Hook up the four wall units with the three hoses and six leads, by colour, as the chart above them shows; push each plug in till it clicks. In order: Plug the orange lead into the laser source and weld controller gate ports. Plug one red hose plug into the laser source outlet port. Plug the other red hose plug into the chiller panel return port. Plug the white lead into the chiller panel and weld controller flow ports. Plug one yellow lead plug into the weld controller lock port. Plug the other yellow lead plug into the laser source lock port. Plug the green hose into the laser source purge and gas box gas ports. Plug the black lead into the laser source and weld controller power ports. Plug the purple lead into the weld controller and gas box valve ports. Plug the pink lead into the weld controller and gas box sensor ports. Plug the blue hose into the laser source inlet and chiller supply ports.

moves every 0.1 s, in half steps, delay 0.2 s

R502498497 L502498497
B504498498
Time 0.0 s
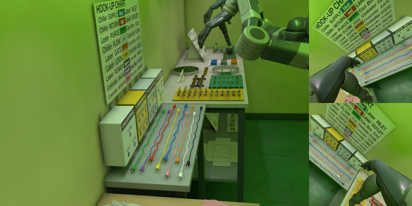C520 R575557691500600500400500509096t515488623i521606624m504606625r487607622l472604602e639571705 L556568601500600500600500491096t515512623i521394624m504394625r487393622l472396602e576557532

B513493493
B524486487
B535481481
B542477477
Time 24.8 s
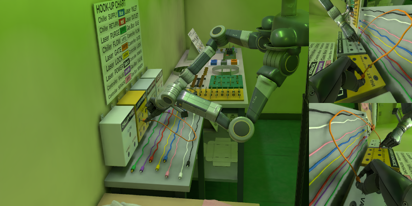C520 R492663662429569513483500402002t514534624i516558626m506545562r490543556l478542551e583578714 L478647596431571514480500402002t514465624i516442626m507455562r490457556l478458551e568637531

hold
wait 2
Lt501487496i502513496
R502500501
R499500502 L497498500
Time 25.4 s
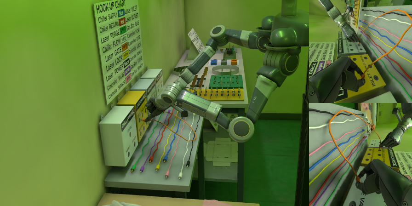C520 R492663662429569513483500402002t514534624i516558626m506545562r490543556l478542551e583578713 L478646596431571514480500402002t513465624i516442626m507455562r490457556l478458551e568637531

R496500502 L494498501
R493500502 L494498501
R493500502 L494498501
R493498502 L493498499
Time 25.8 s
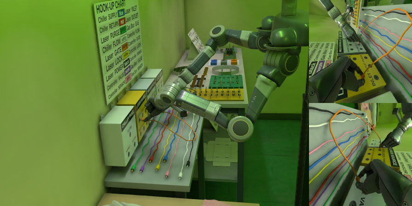C520 R491663662429569513483500401002t514534624i516558626m506545562r490543556l478542551e583578713 L477646597431571514480500402002t513465624i516442626m507455562r490457556l478458551e567636531

R495498504 L494498501
Rt501515495i502485494 Lt502485495i503516494
Rt502517494i503482493 L497500500t502482494i503518493
Rt502520493i503480492 Lt503480493i504521492
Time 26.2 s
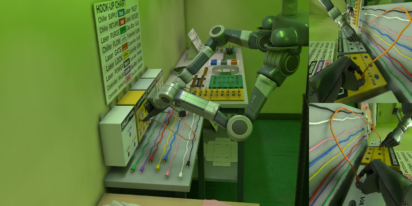C520 R490663662429569513483500401002t514535624i516558626m506545562r490543556l478542551e582578712 L476646597431571514480500402002t513465624i516442626m507455562r490457556l478458551e566635531

Rt502522491i503478490 Lt503477491i504523490
Rt503525490i503476488 Lt503475490i502525489
Rt503526490i504475488 Lt504474489i499525488
hold
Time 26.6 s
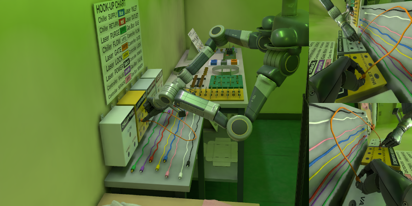C520 R490663662429569513483500401001t514535624i517557626m506545562r490543556l478542551e582578712 L476646596431571514480500402001t513464624i520443626m507455562r490457556l478458551e566635531

hold
hold
hold
R492498501t505534483i507468482m500500501 L493500502t508465483i507533482
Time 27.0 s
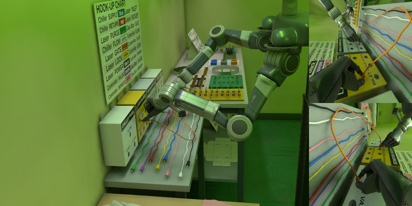C520 R490663662429569513483500401001t514535624i516556625m506545562r490543556l478542551e582578712 L476646597431571514480500402001t512465624i516443626m507455562r490457556l478458551e566635531

R489498501t505536482i507466481 L489500504t508463481i507535480
R486500505t505537481i507466480 L486500502
R485500506 L484500501
R484502505 L482502501
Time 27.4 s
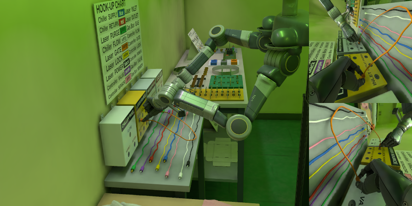C520 R489663662429570513483500401001t514535624i516556625m507545563r490543556l478542551e581578711 L475646597431571514480500402000t514464624i516443626m507455562r490457556l478458551e565635531

R481502508 L480502500e485492496
R478502508 L477504500
R477502510 L476504499
R476504512 L476504499i507536479
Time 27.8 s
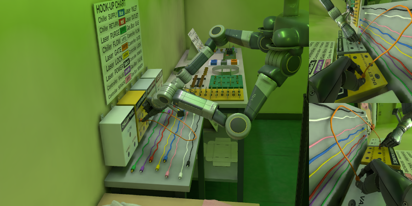C520 R489663662429570512483500401000t515536624i517557625m507545563r490543556l478542551e580578710 L474646597431571515479500402000t515464624i517443626m507455562r490457556l478458551e563634531

R480506510 L476504499
R477506513 L473506499
R476506512t503535482 L471506498
R476506512t504535482i507464479
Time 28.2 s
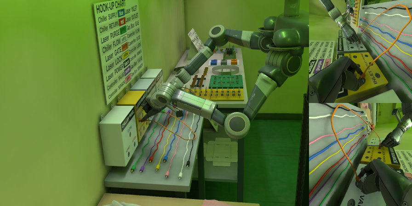C520 R488663663429570512483500401000t515536624i517557625m507545563r490543556l478542551e579578709 L473646597432571515479500402000t515464624i517443626m507455562r490457556l478458551e562633531

hold
hold
R481504511 L483510499
R487504507t503528488i505472486 L490510500t501473488i506529486
R492502504t501510497i502490497 L497508500t500490497i502510497
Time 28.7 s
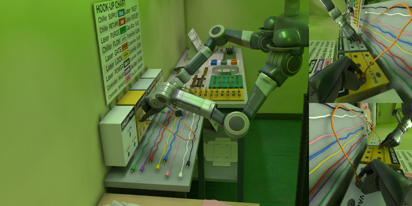C520 R488663663429570512484500401000t516536624i517557626m507545563r490543556l478542551e578578709 L473645597431571515479500402000t518463624i516443626m507455562r490457556l478458551e561632531

R497500500t500499500i500501500 L502506501t500501500i500499500
Rt500498500i500502500 L502506501t500502500i500498500
R499500502t500497500i499503500 L503504500t500502500i499497500
R510492497t500497500i499503500 L518488496t501503499i500496499
